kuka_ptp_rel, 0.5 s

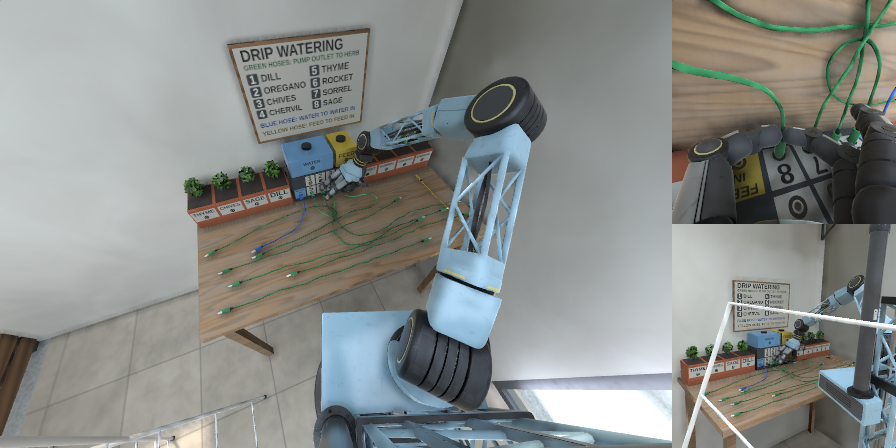R joints 26 56 45 94 -22 41 -94, 774 149 834, 0 37 -93, -40 85 34, 0, tips 0 -15 158, 30 95 176, 0 8 160, -30 95 176. Torso joints 463. Base. Head -2 54. Camera 13 200 1605, 59 -2 -81, -3 -100 0

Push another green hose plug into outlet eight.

PTP_REL {A1 -0.49, A2 0.72, A3 0.04, A4 -1.35, A5 -0.10, A6 0.26, A7 -0.32}
SET_thumb({thumb_x 0.0, thumb_y 1.0, thumb_z -0.9})
SET_middle({middle_x 0.0, middle_y -2.3, middle_z -1.1})
SET_base({forward -0.3, left 0.0, turn_left -0.03})
